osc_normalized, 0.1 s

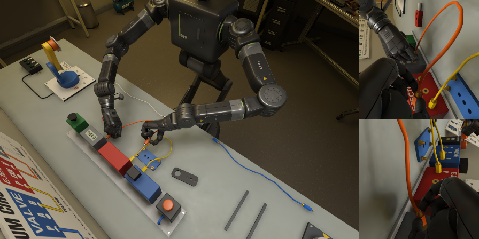R 646 -27 45, 70 5 -71, -6 100 0, 2, tips 19 35 107, 19 60 108, 6 45 62, -10 43 56, -22 42 50. L 569 163 103, 71 0 -71, -1 100 0, 2, tips 18 -35 106, 18 -60 108, 7 -45 63, -11 -43 56, -22 -42 50. Base. Camera 753 505 796, -43 -37 -82, -64 77 -1

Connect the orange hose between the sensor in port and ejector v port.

[0.010, -0.004, 0.006, 0.008, -0.038, 0.002, 1.00, 0.000, 0.000, 0.000, 0.000, 0.000, 0.000, 0.000, 0.000, 0.000, 0.000, 0.000, 0.000, 0.000, 0.000, 0.000, 0.000, 0.000, 0.000, 0.000, 0.000, 0.000, 1.00, -0.007, -0.005, -0.006, 0.000, 0.000, 0.000, 0.000, 0.000, 0.000, 0.000, 0.000, 0.000, 0.000, 0.000, 0.000, 0.000, 0.000, 0.000]
